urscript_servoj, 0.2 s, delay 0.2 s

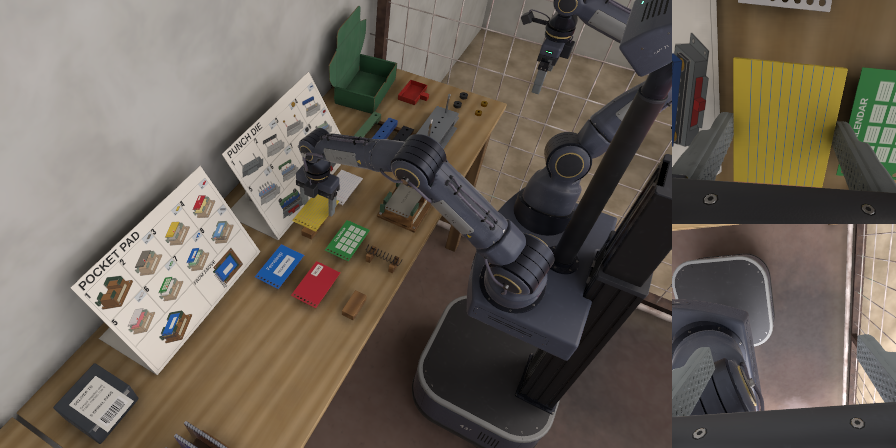R joints -13 -29 -5 105 -23 106 2, 201 -325 353, 0 0 -100, 0 -100 0, 110. L joints -10 54 -9 62 -14 67 101, 614 175 88, 0 0 -100, -100 0 0, 76. Torso joints 495. Base. Camera 76 1013 1196, 32 -56 -77, -87 -50 0
servoj([-0.2190, -0.5092, -0.0873, 1.8311, -0.4052, 1.8486, 0.0377]) # right
rq_move(0) # right
servoj([-0.1733, 0.9339, -0.1516, 1.0747, -0.2475, 1.1749, 1.7554]) # left
rq_move(80) # left
set_torso([0.495])
set_base([0.000, 0.000, 0.0000])

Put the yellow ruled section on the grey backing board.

servoj([-0.2191, -0.5082, -0.0876, 1.8307, -0.4051, 1.8480, 0.0376]) # right
servoj([-0.3354, 0.7927, -0.1648, 1.3454, -0.2536, 1.1000, 1.9155]) # left
rq_move(82) # left
